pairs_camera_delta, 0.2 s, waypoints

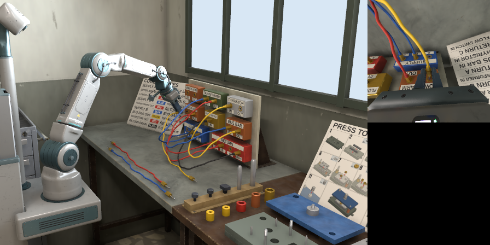R -23 -58 1955, 45 76 48, -51 -22 83, 15. Base. Camera 611, 0 -97 -25

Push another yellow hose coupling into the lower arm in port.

position x=+14 y=-2 z=+8 rotation rx=+0.1 ry=+0.0 rz=+0.0 grip=-15 | base forward=+0 left=+0 turn_left=+0.0
